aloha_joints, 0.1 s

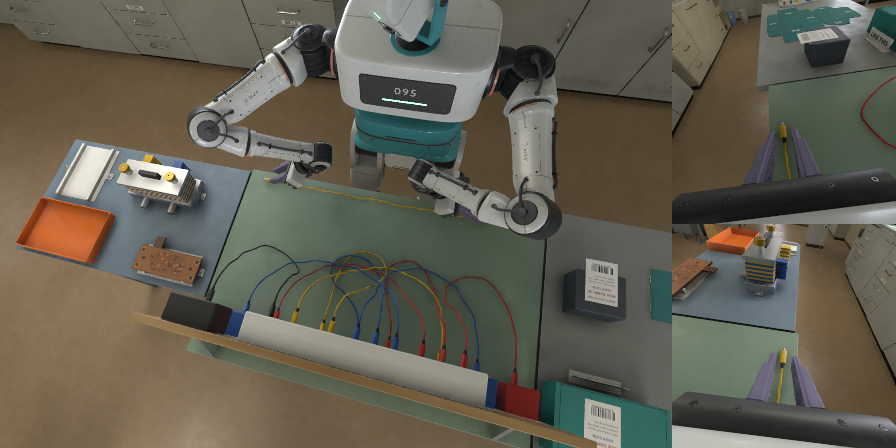R joints 88 42 -144 137 57 -100 17, 216 -388 51, 0 -71 -70, -100 -1 0, 28. L joints 82 13 -130 127 80 -102 31, 215 255 50, -1 71 -70, 100 1 0, 28. Torso joints 387. Base. Camera 696 62 1096, -32 -19 -93, -25 96 -11
[1.438, 0.235, -2.269, 2.210, 1.404, -1.774, 0.541, 0.22, 1.535, 0.728, -2.508, 2.391, 1.003, -1.752, 0.300, 0.22, 0.387, 0.000, 0.000, 0.000]

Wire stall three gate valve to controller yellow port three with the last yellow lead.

[1.428, 0.249, -2.294, 2.208, 1.372, -1.760, 0.535, 0.22, 1.507, 0.756, -2.507, 2.371, 0.962, -1.750, 0.276, 0.22, 0.391, 0.000, 0.000, 0.000]
